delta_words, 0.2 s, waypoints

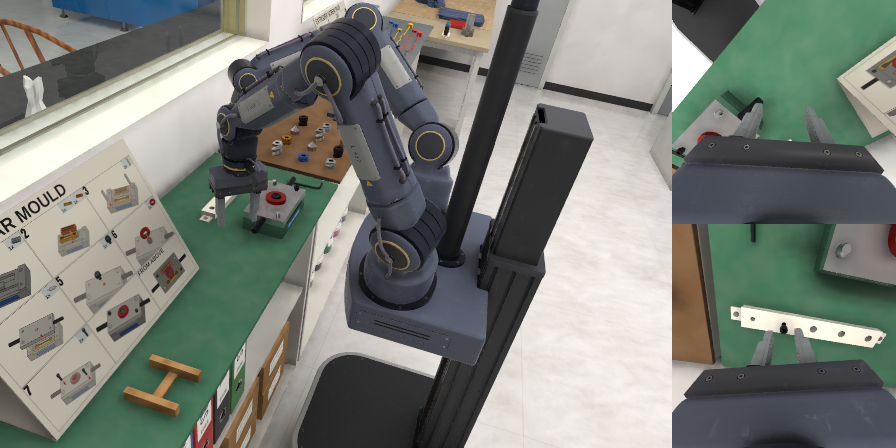R -163 654 1209, 0 100 0, -1 0 -100, 30. L -129 637 919, 0 100 0, -88 0 -48, 61. Base. Camera 724, 7 56 82, 99 -13 0

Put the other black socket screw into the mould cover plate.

R down 13 tipaway 0 L right 0 B500500500
